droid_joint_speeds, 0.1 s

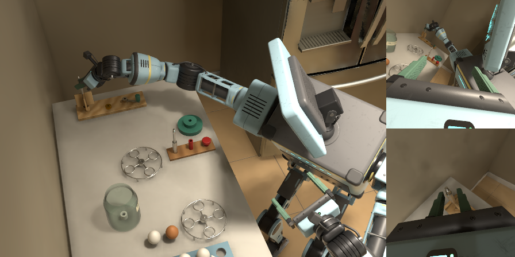R joints -10 82 67 60 -135 64 35, 342 -947 168, 25 -74 -63, -95 -32 -1, 30. L joints 95 12 -14 105 -60 85 0, 409 44 368, -40 -91 -7, -86 35 36, 110. Torso joints 304. Base. Camera 1109 263 1372, -52 -42 -74, -62 79 -1

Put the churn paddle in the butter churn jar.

[-0.02, 0.07, -0.10, -0.17, 0.10, -0.14, -0.02, 0.76, 0.00, 0.00, 0.00, 0.00, 0.00, 0.00, 0.00, 0.00, 0.000, 0.000, 0.000, 0.00]
